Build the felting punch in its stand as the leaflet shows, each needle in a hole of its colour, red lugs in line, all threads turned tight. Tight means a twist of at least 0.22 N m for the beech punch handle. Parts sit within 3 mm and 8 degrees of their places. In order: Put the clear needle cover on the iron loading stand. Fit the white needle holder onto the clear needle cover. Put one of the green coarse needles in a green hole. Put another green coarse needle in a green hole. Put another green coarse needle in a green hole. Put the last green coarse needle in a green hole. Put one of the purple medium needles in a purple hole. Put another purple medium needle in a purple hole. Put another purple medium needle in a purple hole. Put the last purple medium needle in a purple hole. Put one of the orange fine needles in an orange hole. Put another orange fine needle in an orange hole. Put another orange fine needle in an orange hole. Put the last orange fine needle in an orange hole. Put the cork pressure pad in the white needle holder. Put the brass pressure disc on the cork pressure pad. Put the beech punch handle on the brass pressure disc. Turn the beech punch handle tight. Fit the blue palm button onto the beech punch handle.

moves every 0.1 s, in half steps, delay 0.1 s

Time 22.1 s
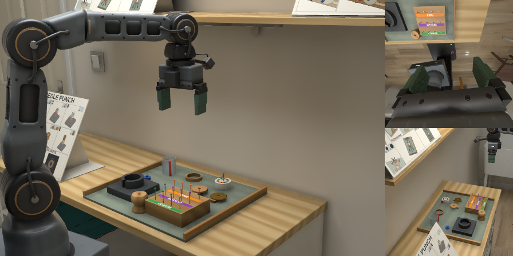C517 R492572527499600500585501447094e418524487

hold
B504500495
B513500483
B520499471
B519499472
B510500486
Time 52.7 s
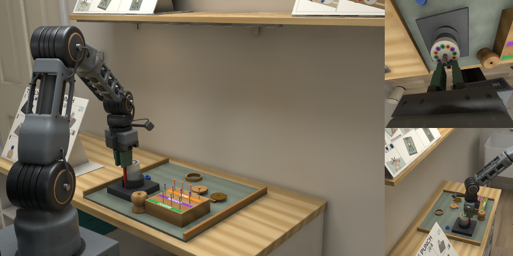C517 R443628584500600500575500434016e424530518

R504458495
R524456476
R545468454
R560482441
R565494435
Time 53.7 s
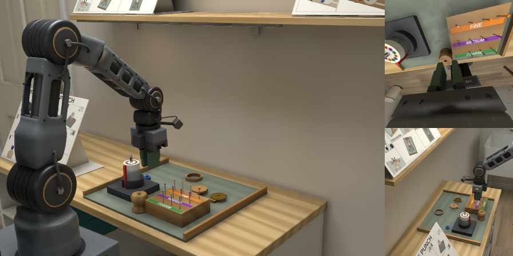C517 R470621557500600501575501434016e426525502

R554538444
R533542465
R513540488
R504526498
hold
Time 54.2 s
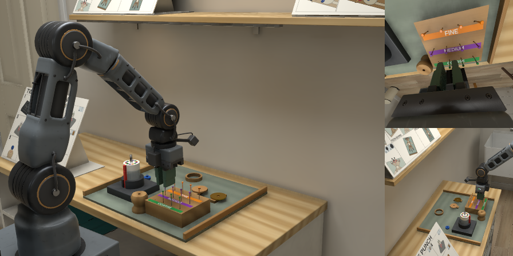C517 R478631549500600500575500434016e431527503

hold
hold
R499514502
R499528502500500500484
R499522502
R500510500
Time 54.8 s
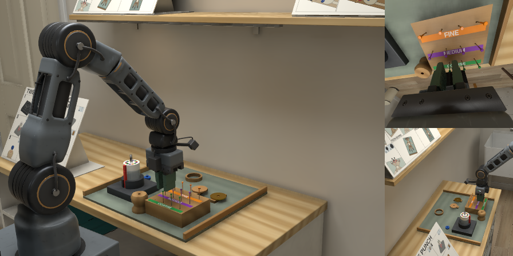C517 R478635549500600500575500434016e433528506

R500502500
hold
hold
hold
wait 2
R500474500
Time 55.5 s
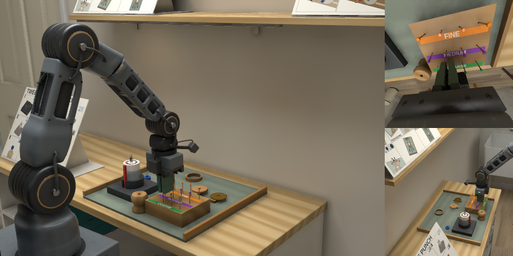C517 R478635549500600500575500434004e434528506

R500446500
R499420502
R496408507500502500500
R483412528500516500500
R468426552500534500500
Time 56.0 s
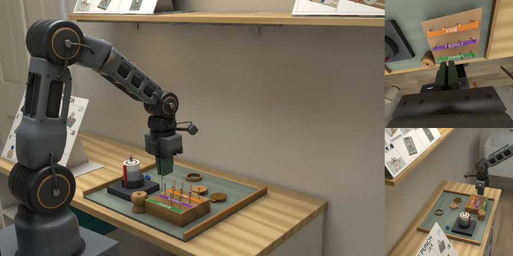C517 R477617551500600500573500432004e424525498

R457454574499548502500
R449478586502554501500
R448488590502556501500
R447490592502558501500
R447490589502556501500
